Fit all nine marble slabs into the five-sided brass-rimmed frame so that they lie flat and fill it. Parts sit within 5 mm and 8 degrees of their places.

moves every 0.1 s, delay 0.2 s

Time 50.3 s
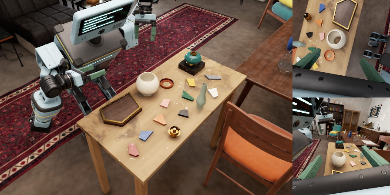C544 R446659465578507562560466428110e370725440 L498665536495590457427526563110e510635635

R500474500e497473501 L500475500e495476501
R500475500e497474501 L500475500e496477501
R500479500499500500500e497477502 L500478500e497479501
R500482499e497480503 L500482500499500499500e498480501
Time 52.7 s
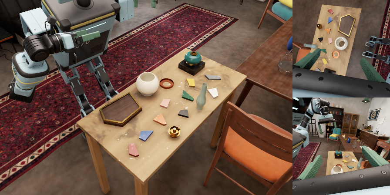C544 R446615465578507562561466428110e363676445 L498621536495590457427526563110e504587636

B508497499
B521491497
L501500497501500500500 B535485495
B545481493
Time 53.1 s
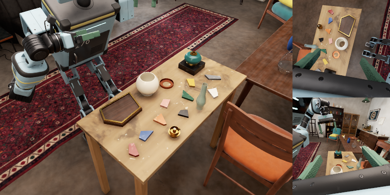C544 R446614464578507562560466428110e363675444 L498621535495590456427527563110e504587635

B551478492
B551478492
B546480493
B537484495
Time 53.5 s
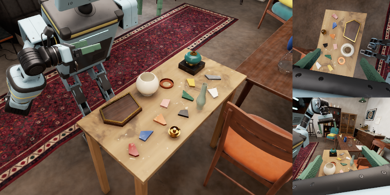C544 R451615440579507560559466427110e367675426 L504621510494590457428526565110e511587614

B524490497
hold
hold
hold
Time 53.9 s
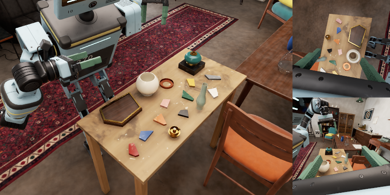C544 R454615424580507559558466426110e370675409 L508621493493590458429525566110e517587594

hold
hold
hold
hold
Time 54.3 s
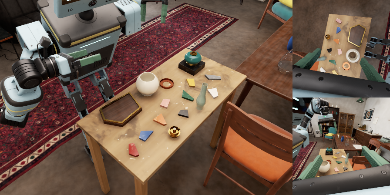C544 R453615426580507559558466426110e369675409 L507621495493590457429526566110e517587595

hold
R500500500
L501500500
L502498503499499501500
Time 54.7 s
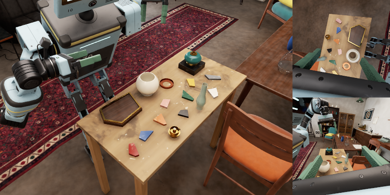C544 R453615426580507559558466426110e370675409 L508621495493590457429526566110e517587595

L503496506498498502500
L505495508498497502500
L506495509498496503500
L507494511497496504500
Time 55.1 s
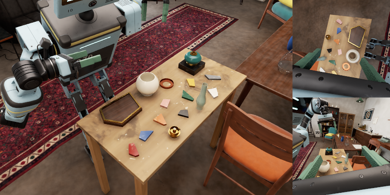C544 R453615426580507559558466426110e370675409 L508620496493589456428526564110e517588596

L508493514496495505500
L509492516496494505500
L509492517496494506500
L508492518495495507500
